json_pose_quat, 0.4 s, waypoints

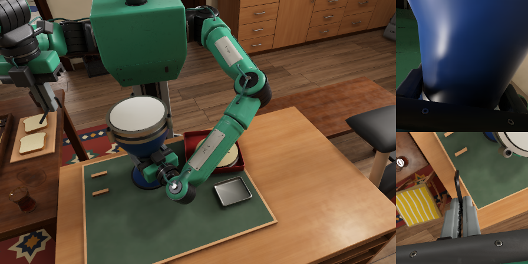R 554 -222 395, 0 1 -100, 21 98 0, 4. L 467 -50 128, -90 -44 9, 44 -90 0, 82. Base. Camera 1113 7 753, -72 14 -68, 23 97 -4
{"right": {"position": [0.554, -0.222, 0.395], "rotation": [0.001, -0.107, -0.994, -0.003], "gripper": 0.004}, "left": {"position": [0.467, -0.050, 0.128], "rotation": [0.167, 0.659, 0.151, -0.717], "gripper": 0.082}, "base": [0.000, 0.000, 0.000]}

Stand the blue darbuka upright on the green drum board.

{"right": {"position": [0.553, -0.222, 0.395], "gripper": 0.000}, "left": {"position": [0.466, -0.051, 0.126], "rotation": [0.165, 0.660, 0.153, -0.716], "gripper": 0.092}}
